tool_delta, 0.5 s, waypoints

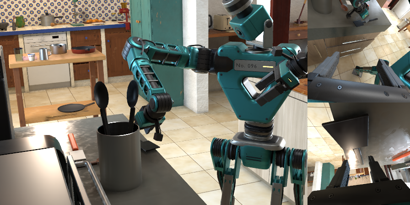R -69 526 1460, -38 68 62, -85 0 -52, 48. L 330 357 1311, -70 65 30, 20 -22 95, 94. Camera 575, -1 28 96, 100 4 0

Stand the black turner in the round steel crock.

R517500527500500500500 L500500500
